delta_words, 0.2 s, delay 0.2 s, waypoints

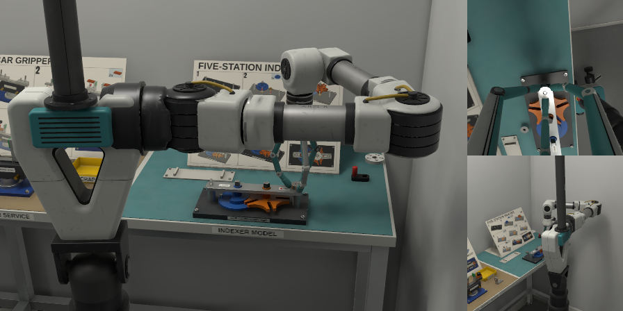R 139 693 1289, 0 100 0, -74 0 -68, 21, tips 0 -17 199, 14 8 199, -15 9 199. Base. Camera 766, -1 43 90, 100 2 0

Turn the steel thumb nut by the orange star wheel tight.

R left 1 up 1 away 1 cw 67 close 14t500510497i485493495m512490495 B499500500
